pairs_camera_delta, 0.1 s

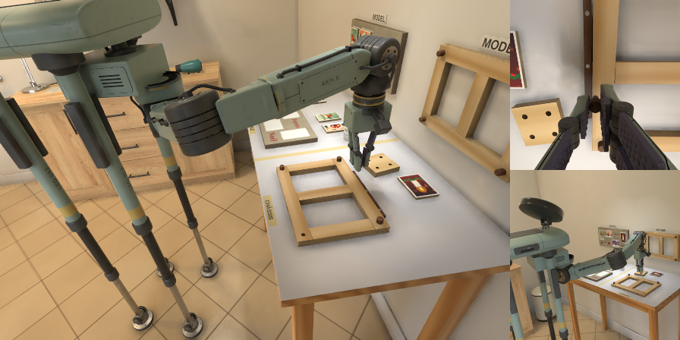R 260 -25 669, 12 81 58, -99 16 -2, 12. Base. Camera 478, -10 -81 -58

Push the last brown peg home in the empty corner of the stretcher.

position x=-41 y=+29 z=-32 rotation rx=+0.0 ry=-0.4 rz=+0.4 grip=-12 | base forward=+0 left=+0 turn_left=+0.0
